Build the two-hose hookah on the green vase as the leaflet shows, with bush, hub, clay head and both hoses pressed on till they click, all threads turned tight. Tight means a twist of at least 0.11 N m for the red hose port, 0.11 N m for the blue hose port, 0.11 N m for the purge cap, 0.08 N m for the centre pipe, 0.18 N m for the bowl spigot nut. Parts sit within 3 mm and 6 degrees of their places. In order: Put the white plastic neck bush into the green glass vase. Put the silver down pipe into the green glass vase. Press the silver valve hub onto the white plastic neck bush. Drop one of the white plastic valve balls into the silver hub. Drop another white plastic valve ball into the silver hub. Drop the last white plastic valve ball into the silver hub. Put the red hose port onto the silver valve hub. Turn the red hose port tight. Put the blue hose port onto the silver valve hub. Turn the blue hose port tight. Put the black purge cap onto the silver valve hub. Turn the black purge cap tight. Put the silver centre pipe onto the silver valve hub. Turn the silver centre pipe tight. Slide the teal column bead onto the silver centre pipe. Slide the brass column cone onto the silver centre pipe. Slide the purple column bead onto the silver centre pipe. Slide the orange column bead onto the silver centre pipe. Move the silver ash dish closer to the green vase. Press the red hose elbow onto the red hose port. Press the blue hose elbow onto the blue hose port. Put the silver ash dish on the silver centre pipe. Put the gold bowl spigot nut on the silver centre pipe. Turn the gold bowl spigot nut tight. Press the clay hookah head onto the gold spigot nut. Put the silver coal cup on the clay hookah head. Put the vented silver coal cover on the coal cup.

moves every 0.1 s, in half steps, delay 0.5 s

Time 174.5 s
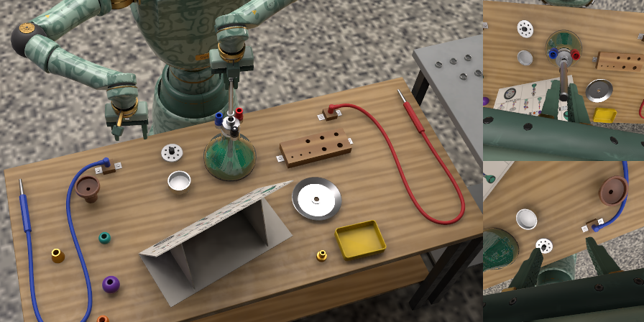C557 R432867511501600500400501490068e368807546 L500834531499600500599501514013e553773581

hold
hold
L500504500500500498500
L500510500
L498510500
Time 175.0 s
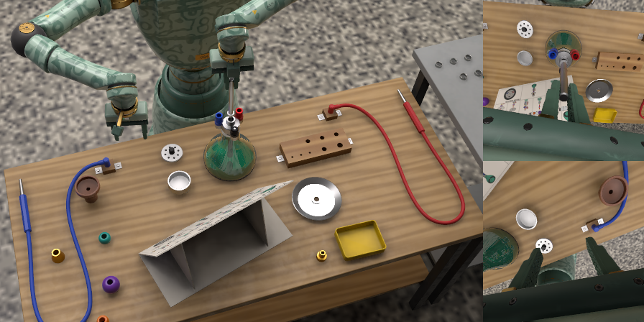C557 R432867511501600500400501490068e368807546 L500834531499600500599501513013e553773581

L498508500
L500508502
L500508502
L500508500
L500508502
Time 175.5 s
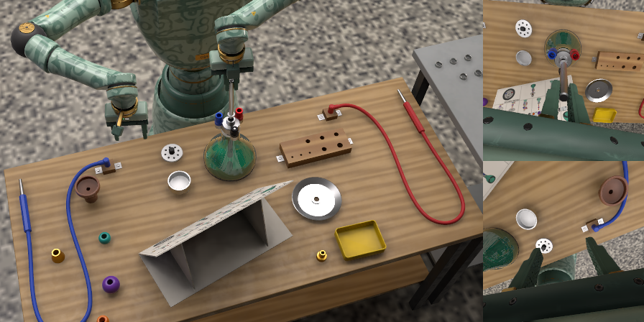C557 R432867511501600500400501490068e368807546 L500836531500600500599500513013e553774581

L500506502
L500504502
L500504502
hold
